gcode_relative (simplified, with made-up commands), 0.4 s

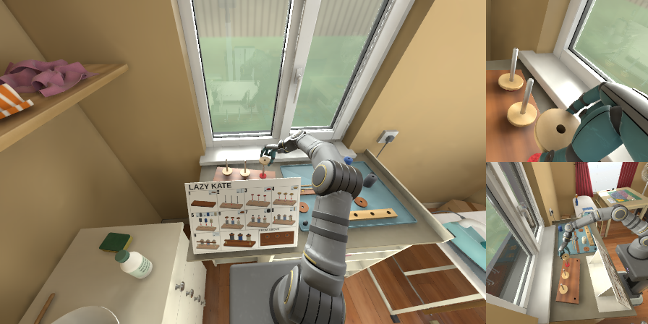R 612 3 153, -16 35 -92, 89 46 2, 35, tips 12 7 104, 12 70 106, 5 38 52. Base. Camera 22 153 717, 72 -5 -69, -6 -100 0

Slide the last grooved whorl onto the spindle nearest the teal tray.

G91 G1 X-0.1 Y-0.9 Z-52.7 A0.0 B0.0 C0.0 S20.0
